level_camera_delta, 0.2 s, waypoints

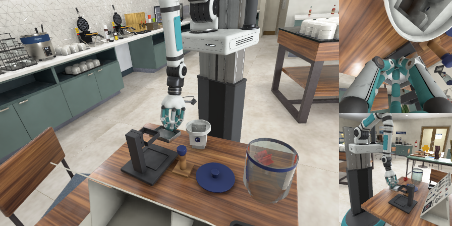R -37 483 741, -17 95 -27, -54 -32 -78, 11, tips 0 -10 145, 10 -2 147, 8 13 147, -8 13 147, -10 -3 147. Base. Camera 1347, -5 48 87, 100 10 0

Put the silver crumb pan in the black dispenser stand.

R469529494496498504489t500502499i496504497m498494497r502494497l503504498
